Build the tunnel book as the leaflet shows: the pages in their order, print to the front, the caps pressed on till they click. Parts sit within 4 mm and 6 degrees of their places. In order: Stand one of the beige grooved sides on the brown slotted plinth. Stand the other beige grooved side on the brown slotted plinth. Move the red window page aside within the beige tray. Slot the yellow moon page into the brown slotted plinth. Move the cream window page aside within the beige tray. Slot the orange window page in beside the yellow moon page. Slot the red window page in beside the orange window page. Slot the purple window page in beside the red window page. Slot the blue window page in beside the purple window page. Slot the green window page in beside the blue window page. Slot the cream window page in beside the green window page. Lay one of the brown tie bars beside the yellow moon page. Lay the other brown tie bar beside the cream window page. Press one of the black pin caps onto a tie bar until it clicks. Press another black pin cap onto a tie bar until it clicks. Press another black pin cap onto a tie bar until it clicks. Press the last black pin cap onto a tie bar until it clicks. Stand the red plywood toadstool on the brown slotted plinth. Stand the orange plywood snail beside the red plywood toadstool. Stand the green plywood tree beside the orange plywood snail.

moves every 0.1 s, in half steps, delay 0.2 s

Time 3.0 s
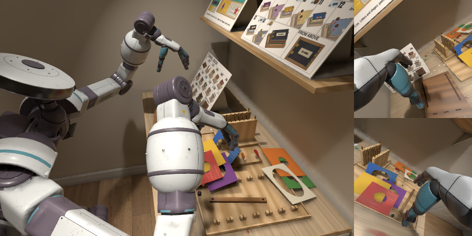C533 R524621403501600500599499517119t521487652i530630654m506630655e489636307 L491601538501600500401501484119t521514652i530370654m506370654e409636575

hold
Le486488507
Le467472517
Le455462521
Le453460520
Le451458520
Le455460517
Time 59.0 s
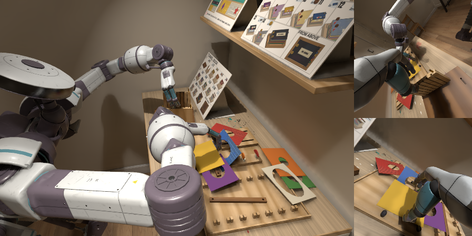C533 R523662450526597502594474521105t521496653i530620654m506621655e498596329 L492634506531595494497507600037t522471653i530413655m506413654e385619583

R501512503501500503500
R501512503
R502510501
R500510500
R502512501
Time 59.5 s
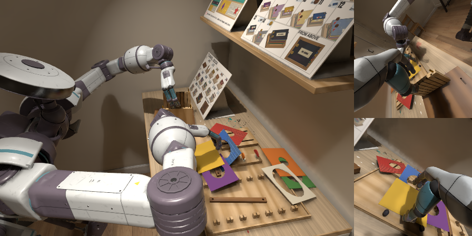C533 R524665450525597502595475521105t521496653i530620654m506621655e499598330 L492634506531595494497507600037t522471653i530413655m506413654e385619583

R502512501e500498504
R503512499e500500500
R503510499
R503512499
R504510501
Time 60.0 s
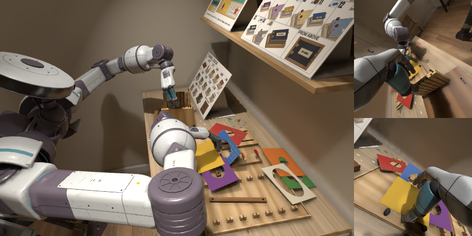C533 R524668450525597502595475521105t521496653i530620654m506621655e499599330 L492634506531595494497507600037t522471653i530413655m506413654e384619583

R504510501
R502510501
R500500500
hold
hold
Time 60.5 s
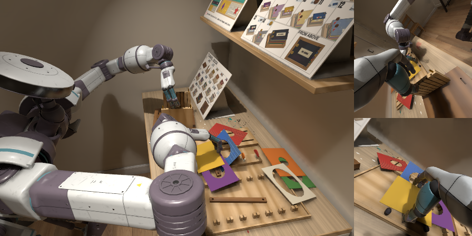C533 R525670450525597502595475521105t521495653i530620654m505621654e499601330 L492634506531595494497507600037t522471653i530413655m506413654e384619583

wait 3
Rt500502501i500498500m501499500
Ri500495500m500496500
R500502500t500501500i500492500m500492500
Rt500499500i500490500m500489500
Ri500489500m500499500
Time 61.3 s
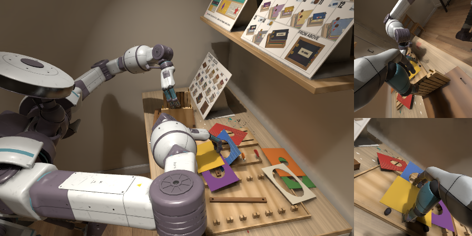C533 R525669450525597502595475521101t521496653i530615654m506619654e499601330 L492634506531595494497507600037t522471653i530413655m506413654e384619583

R500504500t500504501i500499501
Rt500510502i500501501m500501500
Rt500509501i500502500m500499500
Ri500499500
Rt500505501i500497500m500496500
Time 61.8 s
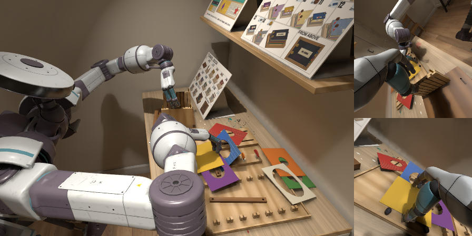C533 R524670450525597503595475521098t522496654i530611655m506618655e499601330 L492634506531595494497507600037t522471653i530413655m506413654e384619583

Ri500498500
hold
R503504499
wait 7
R500500500t499503500m500498500
Rt500501500i500499500m500499500
Rt500499500i500501500m500501500
Rt500498500
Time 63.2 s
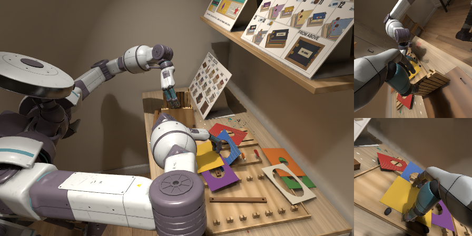C533 R525669450525597503595475521096t522497654i530609655m505618655e499601330 L492634506531595494497507600037t522471653i530413655m506413654e384619583

Rt500498500i500502500m500502500
R502502501
R500496500
R496482499i500501500
R494470498i500502500
R492466499499500497500i500505500
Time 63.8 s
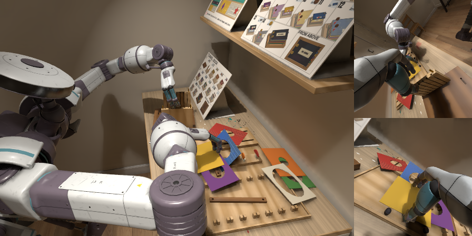C533 R524668450525597503595475521101t522494654i530611655m505620655e499600330 L492634506531595494497507600037t522471653i530413655m506413654e384619583

R492472499i500508500e497478501
R496486500t500501500
hold
hold
hold
